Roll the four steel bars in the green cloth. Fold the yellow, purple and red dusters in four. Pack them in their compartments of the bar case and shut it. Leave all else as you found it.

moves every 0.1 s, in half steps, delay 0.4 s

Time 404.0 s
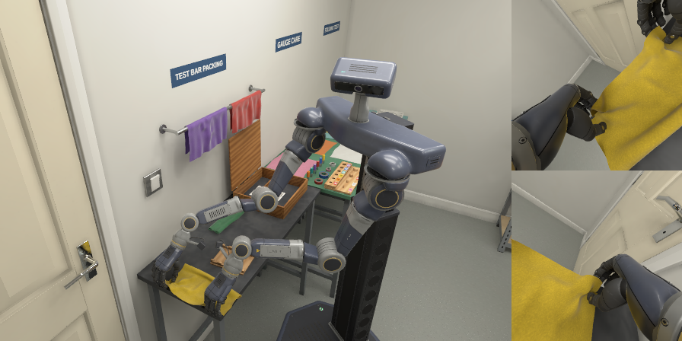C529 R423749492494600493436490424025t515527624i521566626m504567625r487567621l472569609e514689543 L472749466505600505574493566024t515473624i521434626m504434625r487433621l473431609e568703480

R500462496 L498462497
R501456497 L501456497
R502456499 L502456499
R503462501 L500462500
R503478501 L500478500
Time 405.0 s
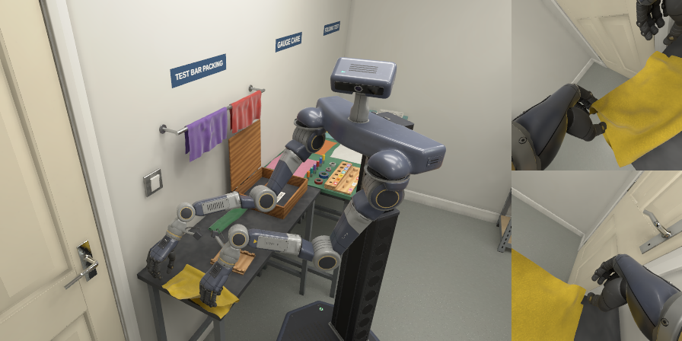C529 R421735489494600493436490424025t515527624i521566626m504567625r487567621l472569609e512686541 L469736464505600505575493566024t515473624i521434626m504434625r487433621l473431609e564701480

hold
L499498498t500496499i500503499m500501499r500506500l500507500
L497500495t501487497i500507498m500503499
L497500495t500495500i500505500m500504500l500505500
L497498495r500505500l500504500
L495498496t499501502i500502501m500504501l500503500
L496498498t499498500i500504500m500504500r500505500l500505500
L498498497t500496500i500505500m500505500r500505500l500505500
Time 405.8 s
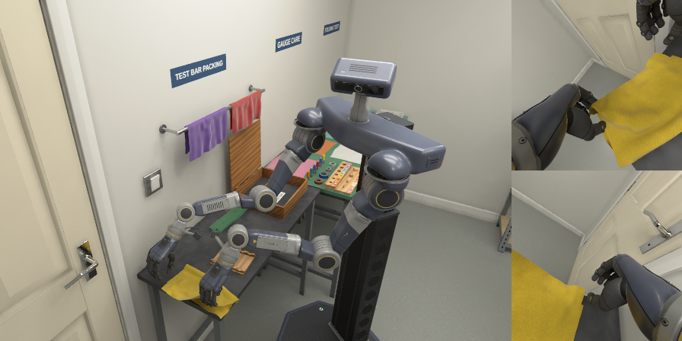C529 R421735489494600493436490424025t515527624i521566626m504567625r487567621l472569609e512686541 L469736464505600505575493566018t516469624i521437625m504435625r487438622l472436609e563701480

L498498497t500495500i500505500m500505500r500505500l500505500
L501500497t500496500i500505500m500505500r500505500l500505500
Lt500495500i500506500m500505500r500505500l500505500
Lt500495500i500506500m500505500r500506500l500505500
Lt500495500i500506499m500505500l500504500
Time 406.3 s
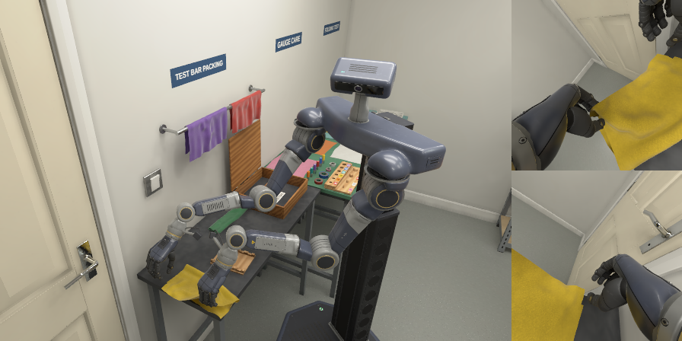C529 R421735489494600493436490424025t515527624i521566626m504567625r487567621l472569609e512686541 L467736462505600505574493566006t515464624i521443626m504442625r487445622l472443609e562700479

Lt500493500i500506498m500505500
Lt501491497i499507498m500502499
Lt503475490i498515494m500506497
Lt505460480i496523489m501512494
Lt506456477i495524488m501513494
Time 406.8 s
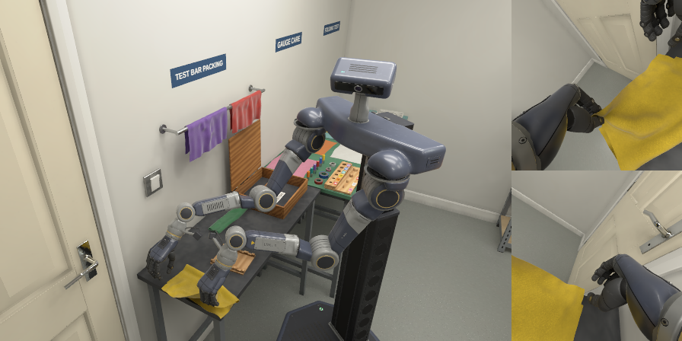C529 R421735489494600493436490424025t515527624i521566626m504567625r487567621l472569609e512686541 L467736462505600505574493566000t515461625i522448626m504449626r487453622l472450609e562700479

Lt507460478
Li495523488
Lm500513492
R503498501
hold
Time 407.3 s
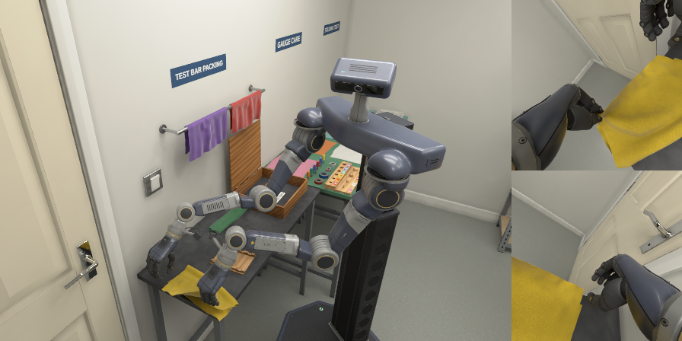C529 R421735489494600493436490424025t515527624i521566626m504567625r487567621l472569609e512686541 L467736462505600505575493566000t513455624i523450626m504450626r487453622l472451609e562700479

L502498503
L504498507 B502501501
L504498511 B504503501
L505500516 B505505502
L507500519 B507506503
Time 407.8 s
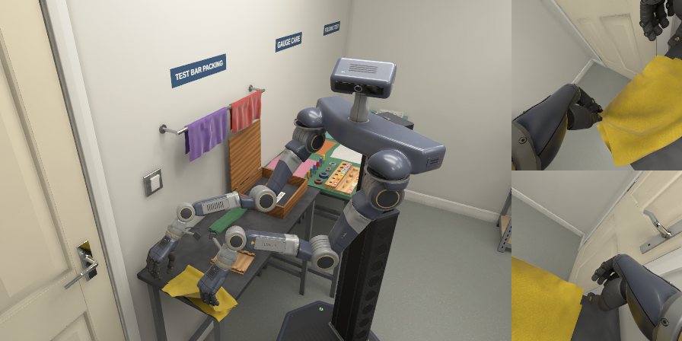C529 R421735489494600493436490424025t515527624i521566626m504567625r487567621l472569609e512686541 L467736462505600505575493566000t513454624i523449626m506449627r487453622l472451609e562700479

L510498524500502500500 B509507503
L510498529 B510508503
L510498533 B511509504
L511498535500502500500 B511510505
L511500535e505502516 B511510504
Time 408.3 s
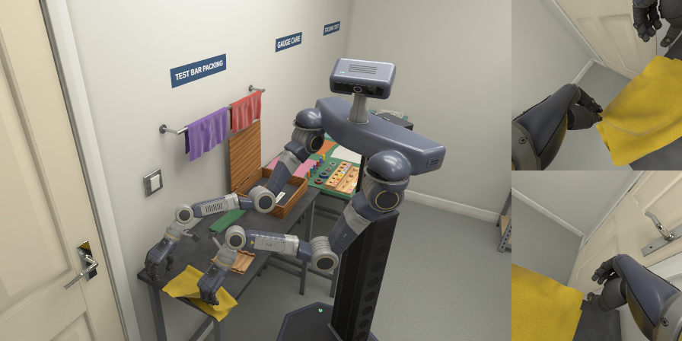C529 R420735486494600492436490424025t515527624i521566626m504567625r487567621l472569609e511686538 L467736463505600505574493567000t513454624i522449626m506449627r487453622l472451609e562700478

L513500534 B512510504
L513498534500502500500 B512509504
L509498532 B511509504
L508500530 B510508504
L509498527 B508507503
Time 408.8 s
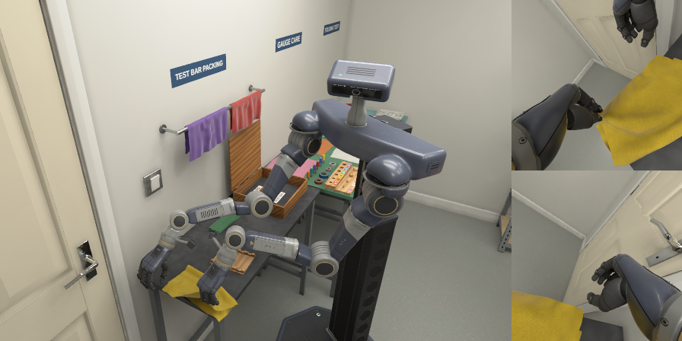C529 R417735476494600492437490423025t515527624i521566626m504567625r487567621l472569609e507686530 L467736463505600504574493566000t513454624i522449626m506449627r487453622l472451609e561701473

L508498521 B507506503
L507498517500502500500 B505504502
L506498510 B503503501
hold
L502498503
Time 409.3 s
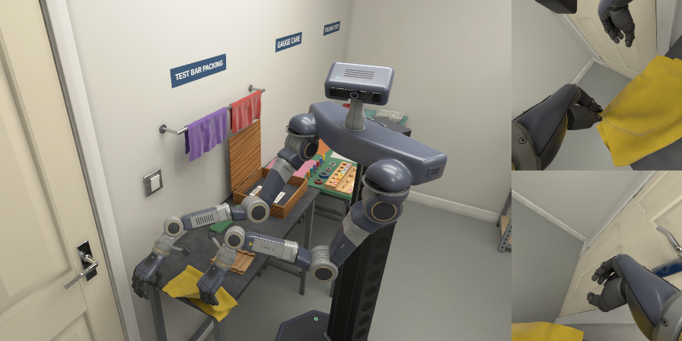C529 R415735467494600492438490422025t515527624i521566626m504567625r487567621l472569609e504686522 L467736462505600504574493567000t513454624i522449626m506449627r487453622l472451609e561702468

hold
hold
hold
R505498509503500498500t500499500i500501500m500501501r500501500l500501500
R508498521507498496500t500497500i500503500m500503501r500503500l500503500
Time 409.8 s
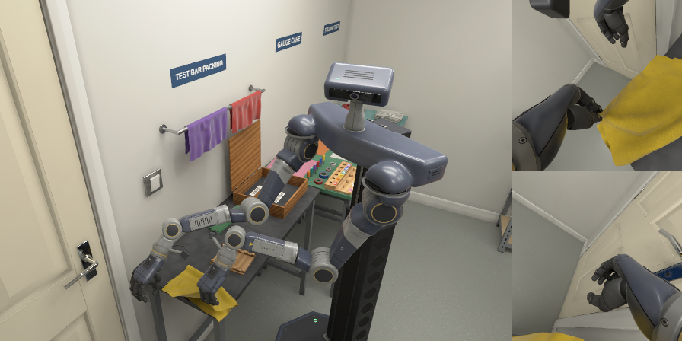C529 R415735464494600492439490422025t515527624i521566626m504567625r487567621l472569609e503686520 L467736462505600504574493566000t513454624i522449626m506449627r487453622l472451609e560702467

R511500531509498492500m500503500r500503500l500503500 L503498501
R511502535513498490500t500497500i500503500m500503500r500504500l500504500
R511506538515498489500t500496500i500504500m500503500r500504500l500504500
R512508540516498488500m500503500
R512510537518496487500t500495500i500504500m500504500r500504500l500504500
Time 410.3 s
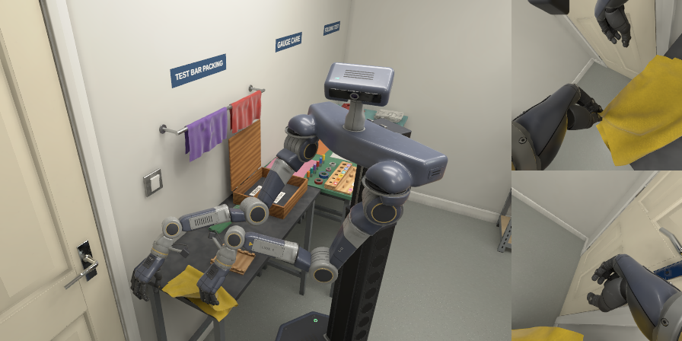C529 R415735466495600495439493421027t515526624i521568626m504568626r487568621l472570609e503686520 L467736462506600504574493566000t513454624i522449626m506449627r487453622l472451609e560702467

R513512534516496488500t500497500
R513514530516498488500t500495500i500505500m500505500r500505500l500505500
R513518527516498488500t500497500i500503500m500503500r500503500l500503500
R511520523515498489500t500495500i500505500m500505500r500505500l500505500
R512524521509498492500i500503500m500503500r500503500l500503500
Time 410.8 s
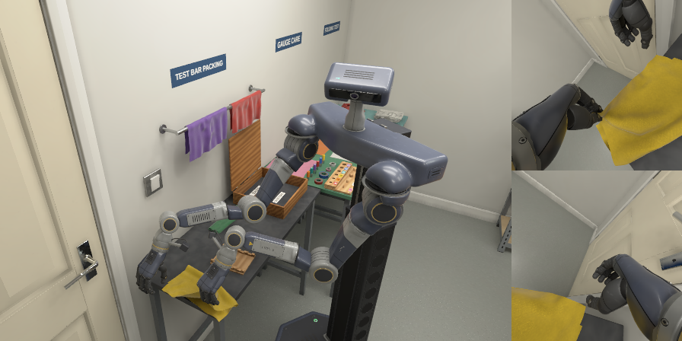C529 R418738477506599509441511420037t515521624i521573626m504573625r487574621l472575609e501685522 L467736463505600504574493566000t513454624i522449626m506449627r487453622l472451609e560702467

R512530516505498497500t500496500i500504500m500504500r500504500l501504500
R513536513
R511532510t501498500i500502500m500502500
R507526508
R505514504
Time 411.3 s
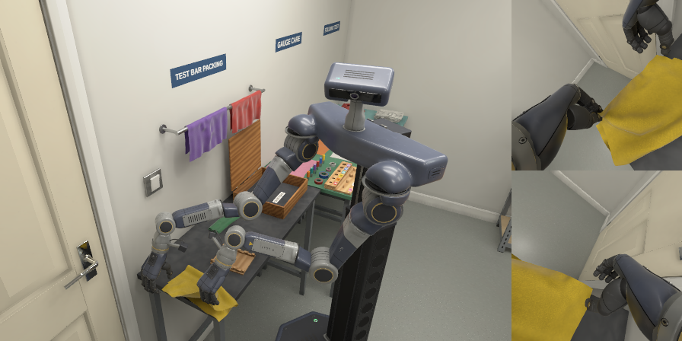C529 R421743485515596522444527421050t515515624i521579626m504579625r487580621l472582609e497683523 L467736463505600504574493566000t513454624i522449626m506449627r487453622l472451609e560702467

Rt500499500
hold
hold
hold
R506496506
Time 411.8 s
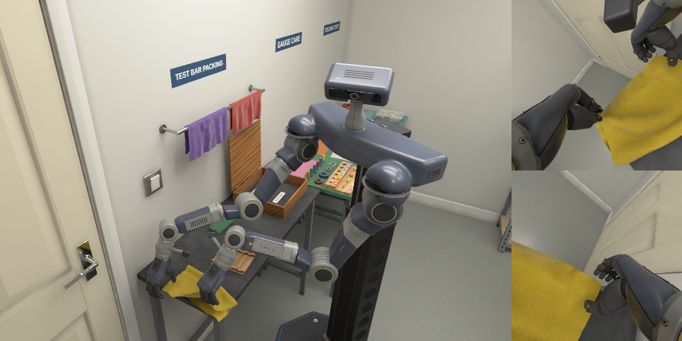C529 R423751487516596523445528421055t515512624i521582626m504582625r487582621l473585609e498685525 L467736463505600504574493566000t513454624i522449626m506449627r487453622l472451609e560702467

R509496511
R513498513
R514498515t500501500r500499500l500499500
R512498516t500506500i500497500m500498500
R510496513t500504500m500496500r500497500l500497500
R506494506t500508499i500496499m500497499r500494500l500494500
R502490499t501518497i500490499m500494499r500493500l500493500
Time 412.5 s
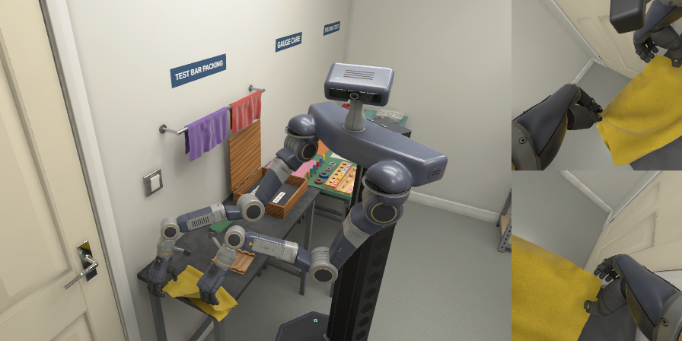C529 R424751489515596522445527421056t515511624i521582626m504582625r487582621l473585609e500687526 L467736463505600504574493566000t513454624i522449626m506449627r487453622l472451609e560702467

R500488500t500501500i500499500m500499500r500494500
R500488500t500509499i500494500m500496500r500495500l500495500
R502488499t499497501i500498500l500497500
R502490499t500501501i500495500m500492500r500495500l500495500
R501494497t500500501i500496500m500496500r500495500l500495500
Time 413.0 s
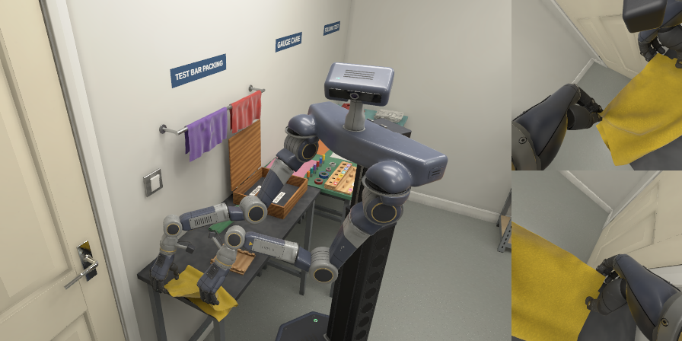C529 R425750491516596522445527421035t516525623i521574625m504576625r487575622l473577609e502689526 L467736463505600504574493566000t513454624i522449626m506449627r487453622l472451609e560702467

R500496496i500496500m500493500r500495500l500495500
R500498496t500504500i500496500r500495500l500495500
R500500496t500508500i500492500m500492500r500495500l500495500
R497500495t500504499i500498500m500499500
R497500495t501514496i500493498m500497499r500496500l500496500
